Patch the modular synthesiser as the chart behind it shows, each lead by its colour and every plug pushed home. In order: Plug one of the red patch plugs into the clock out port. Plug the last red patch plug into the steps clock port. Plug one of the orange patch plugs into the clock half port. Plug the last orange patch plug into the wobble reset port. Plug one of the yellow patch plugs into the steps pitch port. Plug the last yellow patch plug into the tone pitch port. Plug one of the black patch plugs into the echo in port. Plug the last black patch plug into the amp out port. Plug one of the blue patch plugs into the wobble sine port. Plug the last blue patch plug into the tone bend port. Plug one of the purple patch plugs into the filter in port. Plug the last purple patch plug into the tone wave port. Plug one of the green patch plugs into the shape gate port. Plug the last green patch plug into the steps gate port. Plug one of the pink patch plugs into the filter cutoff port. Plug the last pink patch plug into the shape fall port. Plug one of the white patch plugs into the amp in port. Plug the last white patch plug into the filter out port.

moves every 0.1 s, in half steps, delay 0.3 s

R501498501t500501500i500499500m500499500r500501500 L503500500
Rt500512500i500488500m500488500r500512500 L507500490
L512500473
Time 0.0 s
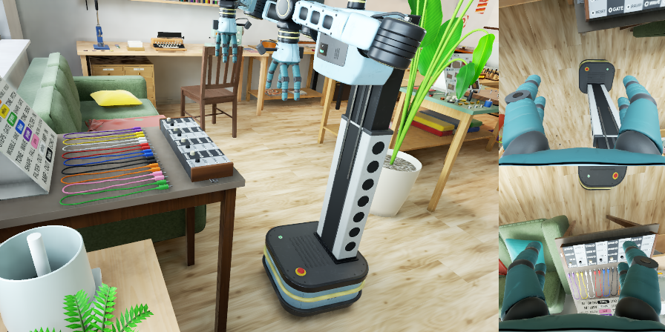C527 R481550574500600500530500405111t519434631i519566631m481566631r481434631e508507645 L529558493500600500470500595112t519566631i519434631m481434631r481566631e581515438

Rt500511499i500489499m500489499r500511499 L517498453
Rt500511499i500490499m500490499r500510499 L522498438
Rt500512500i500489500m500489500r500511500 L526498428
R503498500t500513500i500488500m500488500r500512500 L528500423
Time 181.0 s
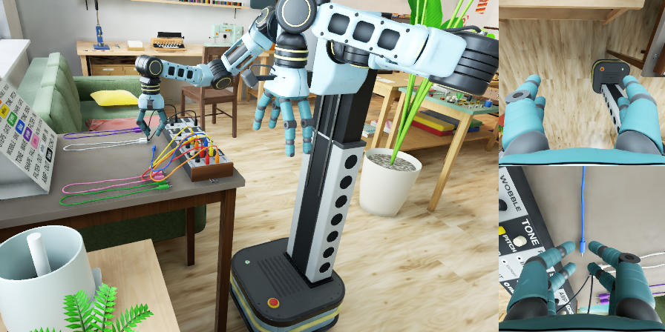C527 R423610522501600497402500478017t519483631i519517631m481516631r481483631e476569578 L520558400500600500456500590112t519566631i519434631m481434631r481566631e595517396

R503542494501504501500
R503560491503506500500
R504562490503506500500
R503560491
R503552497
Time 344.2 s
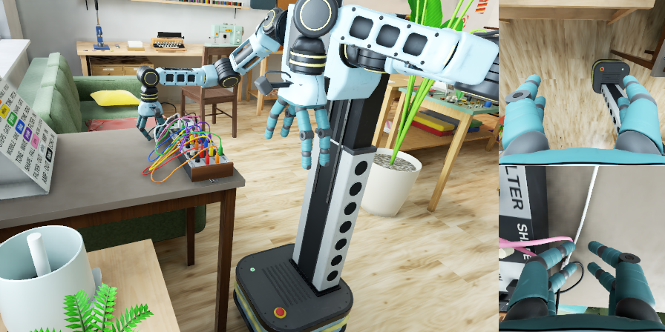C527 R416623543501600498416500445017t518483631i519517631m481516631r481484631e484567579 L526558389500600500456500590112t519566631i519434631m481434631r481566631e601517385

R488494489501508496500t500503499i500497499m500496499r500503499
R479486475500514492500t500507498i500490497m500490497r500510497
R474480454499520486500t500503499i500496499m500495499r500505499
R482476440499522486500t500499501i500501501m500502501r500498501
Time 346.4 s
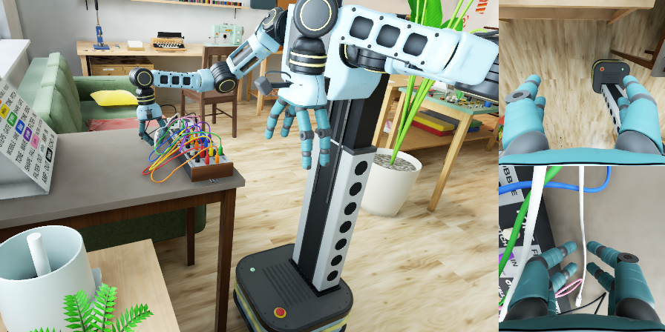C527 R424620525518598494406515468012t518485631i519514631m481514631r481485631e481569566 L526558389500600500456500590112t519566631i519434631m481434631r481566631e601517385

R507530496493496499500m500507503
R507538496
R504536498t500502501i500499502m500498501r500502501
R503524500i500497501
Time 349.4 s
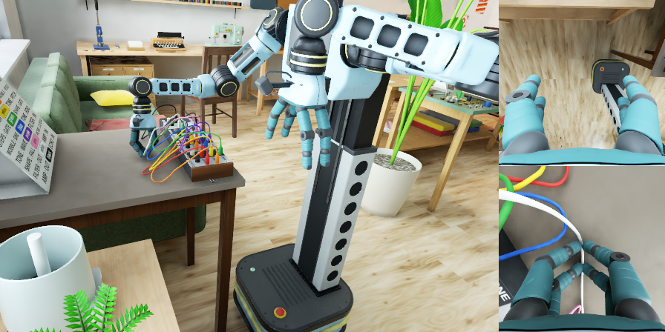C527 R418626510507597478400506498000t518492632i519508632m481506629r481496630e482571558 L526558389500600500456500590112t519566631i519434631m481434631r481566631e601517385

R457506473496538504500
R454506476496538504500
R452506478497538506500
R450506481497536506500
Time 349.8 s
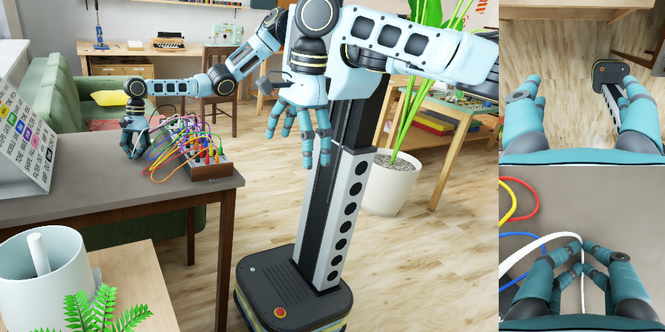C527 R412626504500597476402504518000t518492632i519508632m481506630r481496630e480568552 L526558389500600500456500590112t519566631i519434631m481434631r481566631e601517385

R450506483497536506500
R449506485496536507500
R447506486497536506500
R449506488497536506500
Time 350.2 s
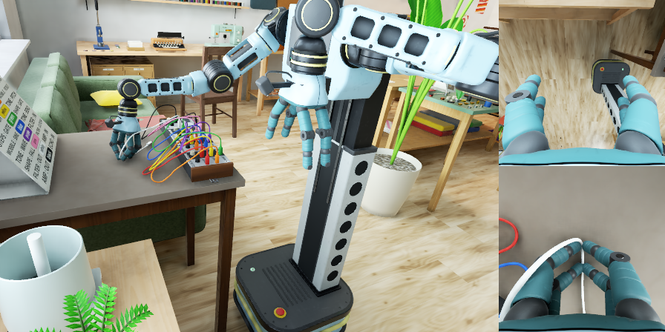C527 R404626500493597476408503538000t518492632i519508632m481506630r481496630e477564546 L526558389500600500456500590112t519566631i519434631m481434631r481566631e601517385

R463506490499526504500
R478506491500516503500
hold
R495508490
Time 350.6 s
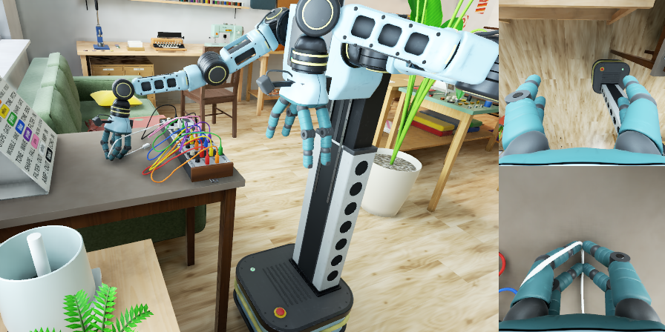C527 R396626499486596475417502555000t518492632i519508632m481506630r481496630e472557541 L527557390499600500457500590112t519566631i519434631m481434631r481566631e601517385

hold
hold
hold
hold
hold
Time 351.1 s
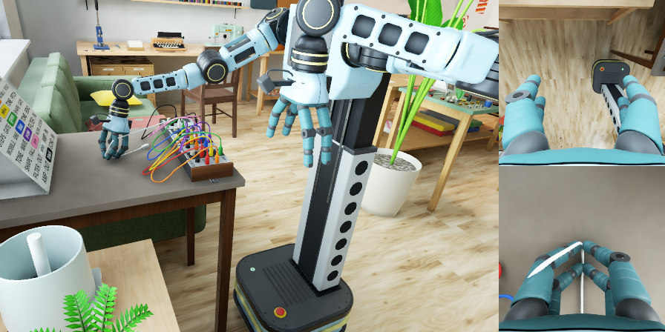C527 R394625499483595474418501557000t518492632i519508632m481506630r481496630e472555540 L527557390499600499456500590112t519566631i519434631m481434631r481566631e601517385

R500508492511506494500
R501506493518508492500
R506506497519506491500e477434454
R508506500519506491500r500528481
R511504500t500517490i500475484m500480488r500520487
R511504497512506492500t500504496i500492494m500495497r500504497e495470479
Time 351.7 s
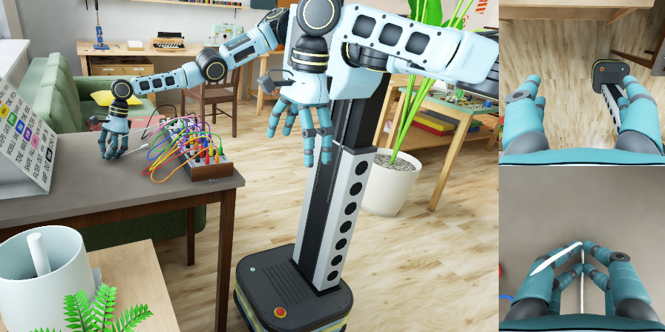C527 R394626499484596476418501558000t518492632i519508632m481506630r481496630e470552539 L527557390499600499456500590112t519566631i519434631m481434631r481566631e601517385

Rt500495499i500505499m500506501r500491501
Rt500494500i500507500m500508502r500489502
R510502495t500494501i500507500m500508502r500488502
Rt500496500i500504500m500508502r500488502
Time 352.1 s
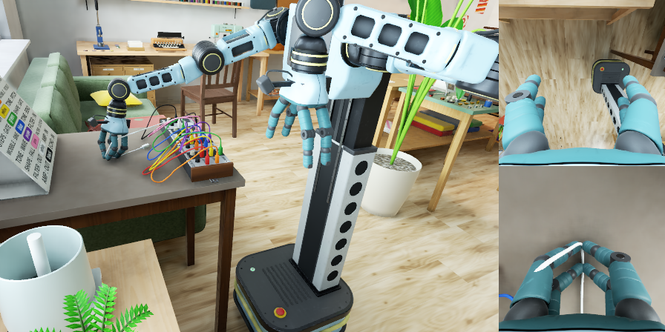C527 R394626500486597481418500558000t518491631i519508632m481507630r481496630e469547535 L526557390500600500456500590112t519566631i519434631m481434631r481566631e601517385

Ri500501500m500508502r500489502
Rt501499500r500490502
Rm500507502r500492502
Rt500501500i500496499m500501501r500497501
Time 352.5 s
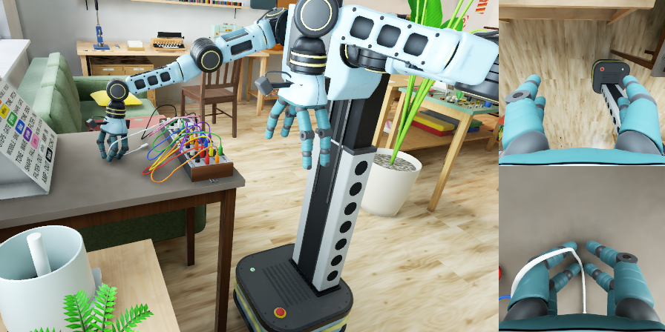C527 R394626499487598484419499559013t518485631i519514631m481511630r481489629e468544534 L526558389500600500456500590112t519566631i519434631m481434631r481566631e601517385

Rt500510496i500484493m500486495r500513495
R504500504t500511496i500484493m500485494r500515495e503512506
R506496508t500505498i500494497m500492497r500508498e509536519
R512488517503500497500t500495502i500508503m500506502r500495502e520558535
